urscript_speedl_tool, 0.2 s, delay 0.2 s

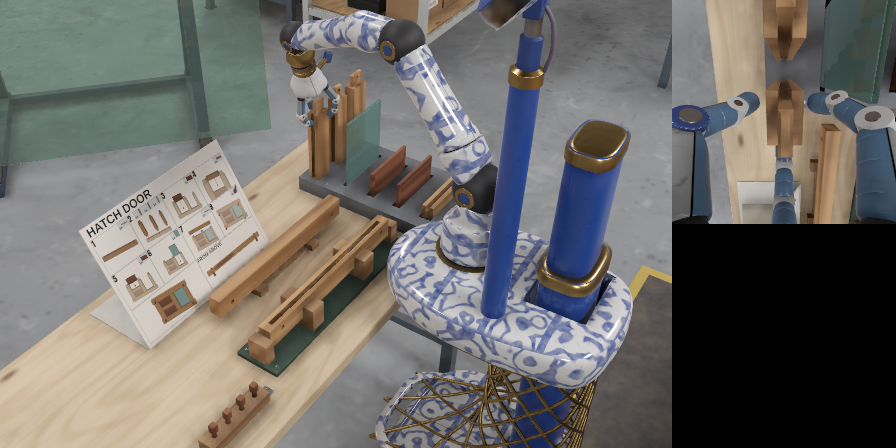R -51 1091 1800, 18 95 25, 43 15 -89, 50, tips 0 -34 147, 28 16 147, -28 16 147. Base. Camera 1286, 0 63 78, 100 0 0

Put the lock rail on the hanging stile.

speedl(in_tool([-0.001, 0.004, 0.003, 0.00, 0.00, 0.00]), a=5)
rq_move(188)
set_thumb([0.000, 0.014, 0.000])
set_index([-0.008, 0.000, 0.000])
set_middle([0.008, -0.004, 0.000])
set_base([0.000, 0.000, 0.00])
